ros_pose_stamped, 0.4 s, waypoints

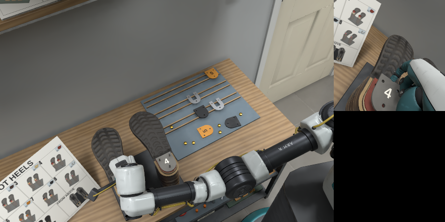R 671 -214 1046, 1 3 -100, 31 -95 -2, 42, tips 14 8 122, 15 85 121, 6 45 63, -10 43 56, -22 42 51. Base. Camera 532 211 1956, -4 -59 -81, -98 17 -7
pose: {position: {x: 0.6707, y: -0.2138, z: 1.0458}, orientation: {x: -0.988, y: -0.156, z: -0.007, w: 0.013}}
gripper: {position: 0.0417}
thumb: {thumb_x: 0.0145, thumb_y: 0.0081, thumb_z: 0.1217}
index: {index_x: 0.0149, index_y: 0.0849, index_z: 0.1206}
middle: {middle_x: 0.0064, middle_y: 0.0448, middle_z: 0.0629}
ring: {ring_x: -0.0103, ring_y: 0.0430, ring_z: 0.0556}
little: {little_x: -0.0220, little_y: 0.0417, little_z: 0.0508}
base: {forward: 0.0000, left: 0.0000, turn_left: 0.000}

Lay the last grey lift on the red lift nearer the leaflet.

pose: {position: {x: 0.6709, y: -0.2136, z: 1.0251}, orientation: {x: -0.988, y: -0.157, z: -0.008, w: 0.013}}
gripper: {position: 0.0270}
thumb: {thumb_x: 0.0146, thumb_y: 0.0181, thumb_z: 0.1201}
index: {index_x: 0.0157, index_y: 0.0745, index_z: 0.1199}
middle: {middle_x: 0.0064, middle_y: 0.0443, middle_z: 0.0633}
ring: {ring_x: -0.0105, ring_y: 0.0433, ring_z: 0.0554}
little: {little_x: -0.0215, little_y: 0.0417, little_z: 0.0508}
base: {forward: -0.0001, left: 0.0000, turn_left: 0.000}
